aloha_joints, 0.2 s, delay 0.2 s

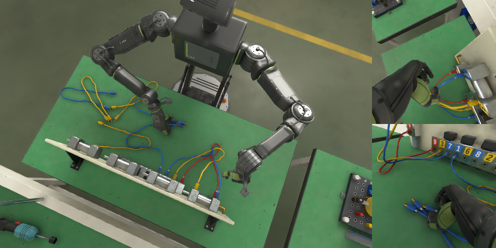R joints 71 47 -97 121 -139 41 -94, 403 -28 852, -19 48 -86, 96 28 -5, 16, tips 18 25 107, 17 68 108, 7 43 74, -10 40 66, -22 39 59. L joints 105 53 -87 83 -92 98 -48, 557 313 1083, 29 -53 -80, 5 -82 57, 15, tips 17 -26 106, 17 -68 107, 6 -44 74, -10 -41 66, -21 -39 59. Torso joints 400. Base. Camera 642 158 2110, -22 -9 -97, -39 92 0
[1.833, 0.920, -1.520, 1.457, -1.608, 1.705, -0.838, 0.15, 0.017, -0.026, 0.106, 0.017, -0.068, 0.107, 0.006, -0.044, 0.074, -0.010, -0.041, 0.066, -0.021, -0.039, 0.059, 1.235, 0.818, -1.688, 2.109, -2.419, 0.716, -1.649, 0.17, 0.018, 0.025, 0.107, 0.017, 0.068, 0.108, 0.007, 0.043, 0.074, -0.010, 0.040, 0.066, -0.022, 0.039, 0.059, 0.400, 0.000, 0.000, 0.000]

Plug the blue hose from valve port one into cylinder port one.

[1.832, 0.917, -1.521, 1.451, -1.608, 1.705, -0.841, 0.15, 0.017, -0.026, 0.106, 0.018, -0.068, 0.108, 0.006, -0.044, 0.074, -0.010, -0.041, 0.065, -0.021, -0.040, 0.059, 1.215, 0.787, -1.674, 2.037, -2.458, 0.668, -1.663, 0.14, 0.017, 0.027, 0.106, 0.017, 0.068, 0.108, 0.007, 0.043, 0.074, -0.010, 0.040, 0.066, -0.021, 0.039, 0.058, 0.400, 0.000, 0.000, 0.000]
